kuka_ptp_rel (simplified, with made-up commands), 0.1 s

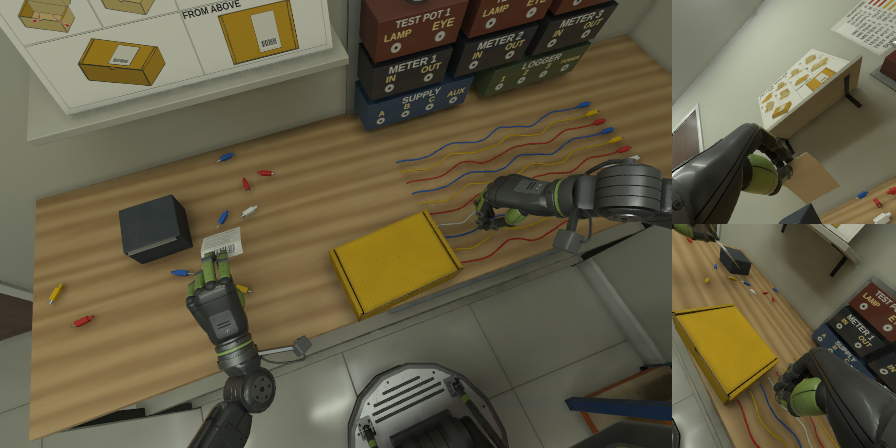R joints 52 59 -51 128 60 -72 39, 425 -168 955, -4 9 -100, 91 42 0, 0, tips 14 43 124, 21 53 126, 4 52 125, -12 51 121, -28 53 109. L joints 37 67 -75 109 109 62 -47, 543 313 965, 95 0 -33, -33 0 -95, 0, tips 15 -44 123, 24 -53 125, 5 -53 125, -10 -43 56, -22 -41 51. Torso joints 416. Base. Camera 275 190 1539, 40 -15 -90, -38 -93 -1

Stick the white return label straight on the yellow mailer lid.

R: GRIP(0.2)
L: PTP_REL {A1 -0.37, A2 -2.47, A3 -1.24, A4 1.83, A5 -0.43, A6 3.21, A7 -3.85}
